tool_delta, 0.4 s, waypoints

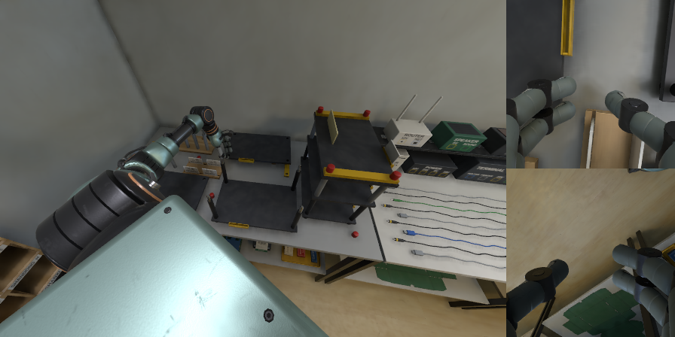R 344 730 -137, 17 98 -2, -61 12 78, 36, tips 0 -27 145, 12 26 147, -12 26 147. L -127 619 615, 32 95 5, -11 9 -99, 24, tips 0 21 145, 12 -20 146, -12 -20 146. Base. Head 40 50. Camera 1542, 0 77 64, 100 0 0

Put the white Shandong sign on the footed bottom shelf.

R500500500500500500501t500500500i500500500m500500500 L407500506496488503501t500500500i500500500m500500500 B500500500
